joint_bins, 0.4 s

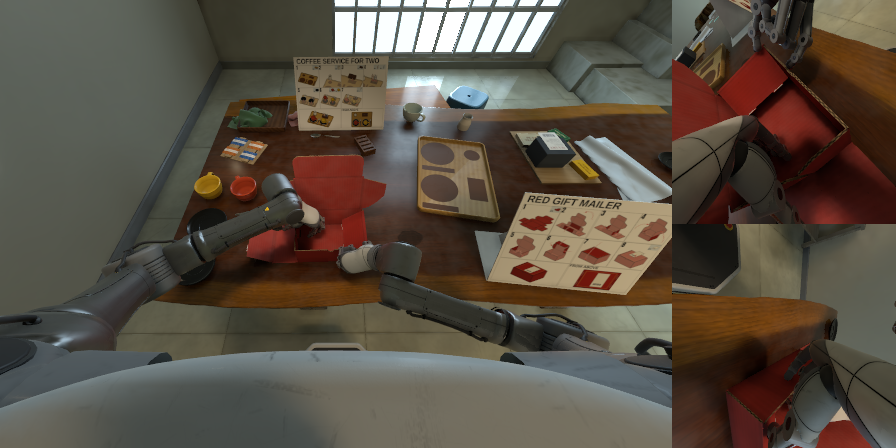R joints 12 35 -63 122 9 -53 -56, 457 -54 79, 76 1 -64, -30 89 -34, 42, tips 12 10 131, 16 90 132, 7 47 80, -11 44 71. L joints 32 31 -55 98 47 -71 -30, 553 119 32, 9 33 -94, -8 94 33, 81, tips 9 9 133, 24 -79 140, 6 -97 135, -13 -116 130. Torso joints 822. Base. Head 0 57. Camera 117 1 757, 54 0 -84, 0 -100 0

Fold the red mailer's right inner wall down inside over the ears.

128 128 128 128 128 128 128 67 128 128 128 128 129 128 128 128 128 128 128 128 125 135 136 139 139 132 123 224 129 123 129 128 136 128 128 142 128 128 133 128 128 128 128 128 128 128
